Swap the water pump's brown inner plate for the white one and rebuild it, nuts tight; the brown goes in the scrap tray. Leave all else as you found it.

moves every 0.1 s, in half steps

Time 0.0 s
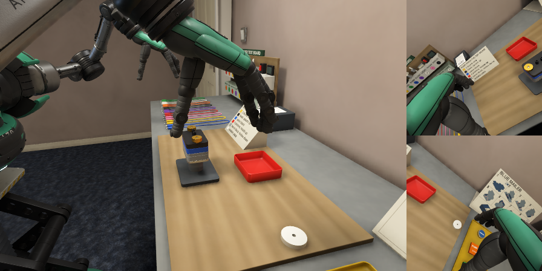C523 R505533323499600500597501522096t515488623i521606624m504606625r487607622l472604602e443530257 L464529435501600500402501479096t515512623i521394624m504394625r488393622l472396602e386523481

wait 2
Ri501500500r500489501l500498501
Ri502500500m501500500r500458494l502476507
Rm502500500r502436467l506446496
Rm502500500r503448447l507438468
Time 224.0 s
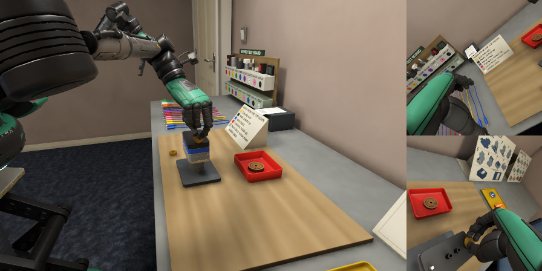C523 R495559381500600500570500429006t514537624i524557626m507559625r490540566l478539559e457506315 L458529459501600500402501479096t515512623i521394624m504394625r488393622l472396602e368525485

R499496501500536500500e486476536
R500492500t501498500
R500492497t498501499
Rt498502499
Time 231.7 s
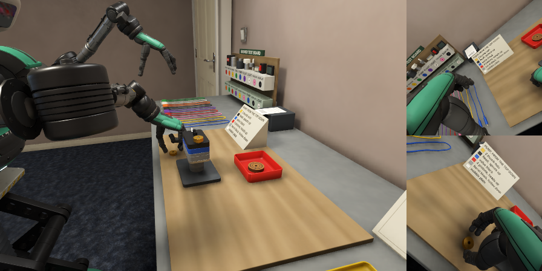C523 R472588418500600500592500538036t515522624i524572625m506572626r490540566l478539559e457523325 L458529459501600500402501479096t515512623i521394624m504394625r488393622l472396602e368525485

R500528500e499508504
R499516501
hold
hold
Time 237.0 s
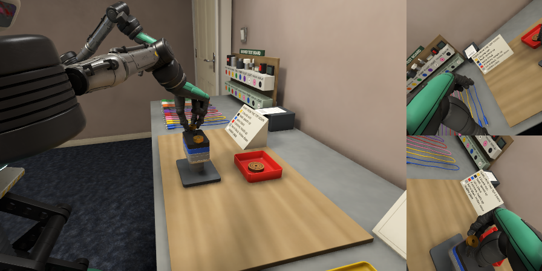C523 R489561400500600500570500572017t514530624i524561625m506564625r490543556l478542551e459515297 L458529459501600500402501479096t515512623i521394624m504394625r488393622l472396602e368525485

R500502500500588500500e497472552
R500500500500612500500t501512496i499494498
R500500500500610500500t502514496i499493498m500492497e490476587
R499500499500570500500t502515495i499492497m500491496
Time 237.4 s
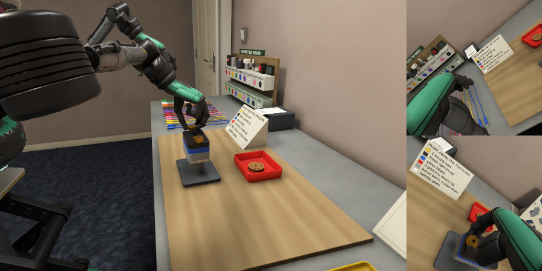C523 R490561401500600500600500508017t513531624i524561625m506564626r490543556l478542551e458510311 L458529459501600500402501479096t515512623i521394624m504394625r488393622l472396602e368525485

R499498499499528499500t503516495
hold
hold
Rt502512496i499494498m499493497
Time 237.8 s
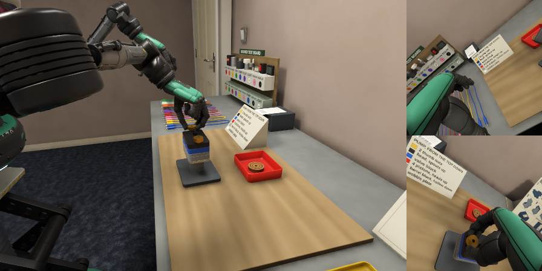C523 R490561400500600500600500502017t514531624i524560625m507564625r490543556l478542551e458509314 L459529459500600500402500479096t515512623i521394624m504394625r488393622l472396602e368525485

Rt500504499i499498499m500498499
R499496499t500499500i500501500m500501500
R499494499t500499500i500501500m500501500
R499490499t500498500i500501500m500502500
R499484499t500498500i500502500m500502500
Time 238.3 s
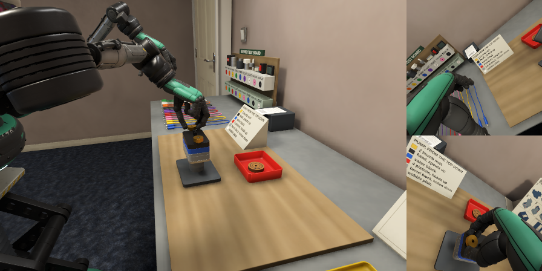C523 R490560400500600500600500502021t513529624i524563625m506567626r490543556l478542551e458509314 L458529459501600500402501479096t515512623i521394624m504394625r488393622l472396602e368525485

R499480499t500495500i500506500m500504500r500499501l500499501
R500480500t501496500i500506500m500503500r500500503
R500486500m500501500r500499504l501498505
Rr500500505l501499504
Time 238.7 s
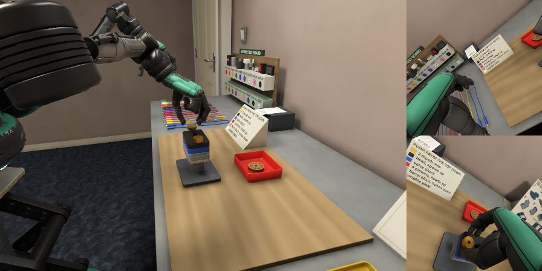C523 R490557400500600500600500502030t514525624i524569625m506570626r490542559l478540552e457508314 L458529459501600500402501479096t515512623i521394624m504394625r488393622l472396602e368525485

Rt501500500i499500500r500498506
Rr500500503l501498503
R500500500500492500500t501503500i500497500m500497500r500499504l500499504
R500500500500454500500t500508500i500492500m500491500e506504462
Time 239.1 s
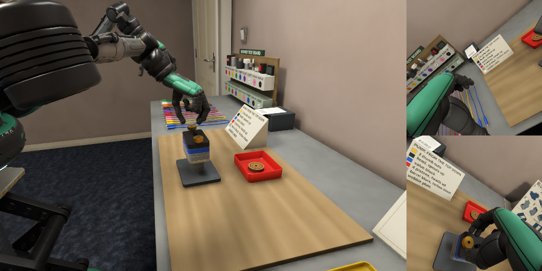C523 R490557400500600500600500504029t515525624i524568625m506569626r490541564l479538557e457508313 L458529459501600500402501479096t515512623i521394624m504394625r488393622l472396602e368525485

R501500499500414500500t500504500i500496500m500497499r500499502
R501498496500392500500t500505499i499498499m500497498r500499500
R500498497500388500500t500500501i500498500m500497500r500500501e506534432
R499498499500390500500t500503500i500496500
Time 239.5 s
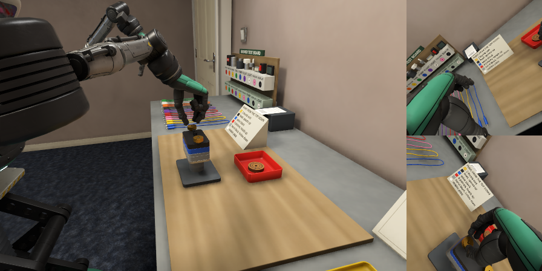C523 R490557400500600499574501567017t515531624i523564625m506563624r490540566l478539559e459513299 L459529459501600500402501479096t515512623i521394624m504394625r488393622l472396602e368525485

R499498499500394500500i500497501
R500500500500396500500t500505500i500496500m500496500
R500500500501398501500t501506498i500498499m500497498r500500499
R499500499501394501500t500501500i500498500m500498500
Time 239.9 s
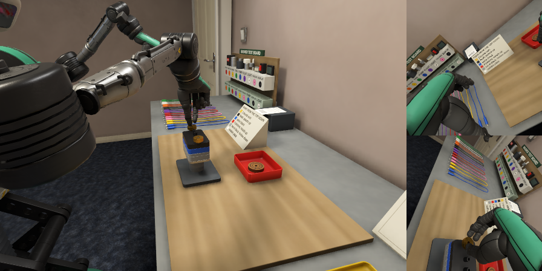C523 R489556400500600499509501600009t515535624i524559625m506558625r490540566l478539559e460522299 L458529459501600500402501479096t515512623i521394624m504394625r488393622l472396602e368525485

R499500499500390500500t500502499i500498499m500498499e499520576
R497500500500392500500t500507498i499496499m500496499r500500498l501501498
R499498501500400500500t500499500i500499500m499500500r500500501l501500500
R499502499500416500500t500504499i500498500m500498500r500500499l500500499
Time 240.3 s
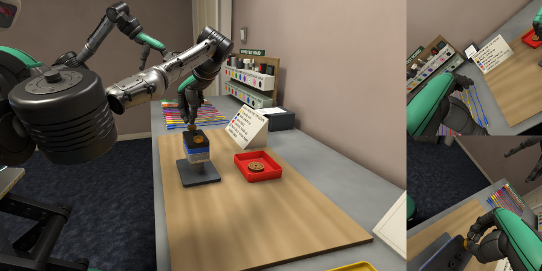C523 R489556400500600500438500578001t515540622i523556624m506555624r490540565l479539558e459524318 L458529459501600500402501479096t515512623i521394624m504394625r488393622l472396602e368525485

R499512499499450499500t500496502i501502501m500502501r500500501l500500501
R500522497499490499500t500502500i500499500m500499500
R503518497499540499500t500497502i500502501m500502501l500500501e518516440
R501516499499576499500t500497501e525518395
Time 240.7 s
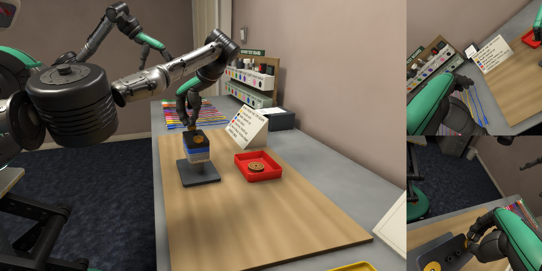C523 R489558400500600500430500571002t514539623i523557625m506556625r490540566l479539559e458524322 L458529459501600500402501479096t515512623i521394624m504394625r488393622l472396602e368525485

R503514500500600500500t501496502e520514379
R503516500500612500500t501495502e509502388
R503516500501612501500t502494502m500502501e500486407
R501516499501606501500t502493502e495468435
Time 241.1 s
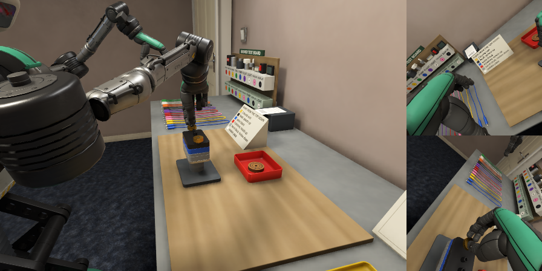C523 R489558400501600499496501600003t514540623i523558626m506557625r490540566l478539559e460523301 L458529459501600500402501479096t515512623i521394624m504394625r488393622l472396602e368525485

R501516499501602501500t502492502
R501516499501602501500t503491503
R500516497501604501500t503490503
R499516499501608501500t503489503
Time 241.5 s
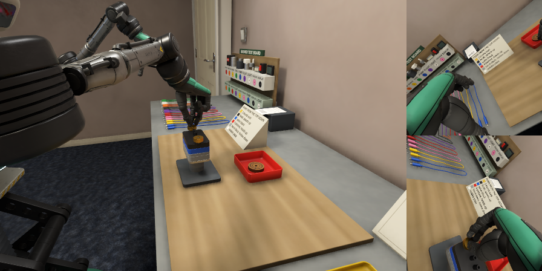C523 R490558400499600500564500577003t515540624i523558626m506558625r490540566l478539559e459514298 L458529459501600500402501479096t515512623i521394624m504394625r488393622l472396602e368525485

R497516500500614500500e493460562
R497516500500616500500t503488503e491468582
R497516500500618500500t503487503e487482595
R497516500500618500500t503486503e482494604
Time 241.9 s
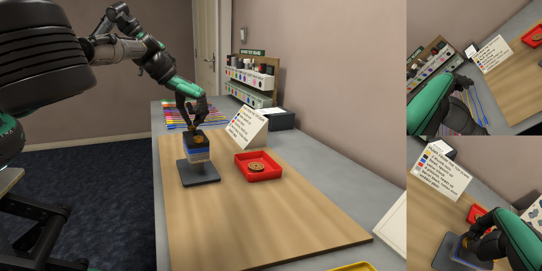C523 R490558400499600501600501505003t515540624i523558626m506558625r490540566l478539559e457508313 L458529459501600500402501479096t515512623i521394624m504394625r488393622l472396602e368525485

R497516500500616500500t503485503e477506612
R499516501499616501500e469520611
R497514503499606501500t503485502e465526604
R496504504499566499500t503485502
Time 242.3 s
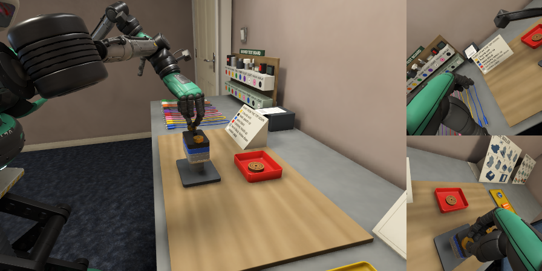C523 R491558399499600501572501431006t516537624i523558626m506558625r490540566l478539559e452510334 L458529459501600500402501479096t515512623i521394624m504394625r488393622l472396602e368525485

R499494504499514499500m501501501
R501492501500454497500t499500500
R500494500500408497500t497509499m500499500
R499496499500388497500t497511498e532480393
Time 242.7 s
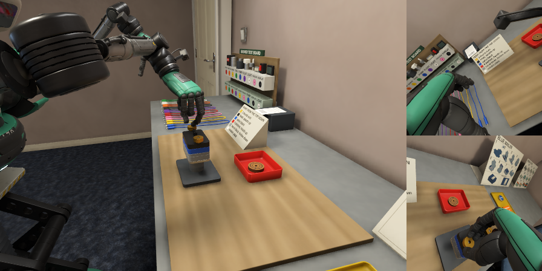C523 R490557400500600500586500450016t516528626i523558626m507559626r490540566l478539559e454508329 L458529460501600500402501479096t515512623i521394624m504394625r488393622l472396602e368525485

R499498499500386500500
R500500500500384500500
R500498500500384500500e515516399
R499500499500384500500t500501500
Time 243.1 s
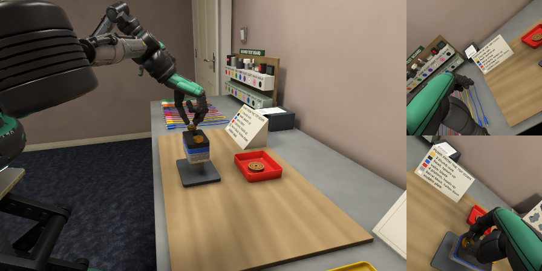C523 R490557400500600499595501530008t515535624i523558626m506558626r490540566l478539559e458509307 L459529459501600500402501479096t515512623i521394624m504394625r488393622l472396602e368525485

R499500499500386500500
R500502500501390501500e505542447
R503500500501394501500
R501500499501396501500
